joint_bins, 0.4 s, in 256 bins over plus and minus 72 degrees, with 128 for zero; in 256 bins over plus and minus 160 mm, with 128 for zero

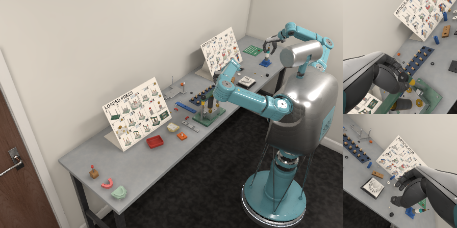R joints 128 82 -87 124 87 -87 42, 427 -352 297, 0 0 -100, 100 0 0, 28, tips 15 25 124, 23 69 125, 7 68 126. L joints 119 35 -101 111 73 -68 66, 523 94 212, 0 0 -100, -97 25 0, 30, tips 17 -26 124, 23 -71 125, 6 -71 125. Torso joints 284. Base. Camera -358 1575 1388, 50 -57 -64, -75 -66 0

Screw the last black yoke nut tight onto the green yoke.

128 128 128 128 128 127 128 74 128 128 128 128 128 128 128 128 128 132 99 124 109 139 82 204 89 127 131 128 128 128 128 128 128 128 127 128 128 128
